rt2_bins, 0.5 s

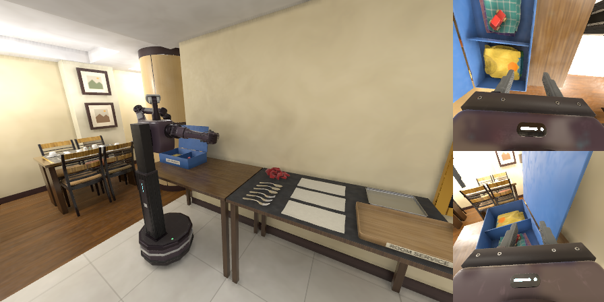R 539 -100 268, 22 94 -26, 97 -25 -7, 46. L 315 191 333, 0 0 -100, -100 0 0, 61. Base. Camera -881 -1359 656, 80 54 -26, 55 -83 -3

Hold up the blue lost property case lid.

0 171 101 156 178 125 155 157 128 128 128 128 128 128 114 128 128 128
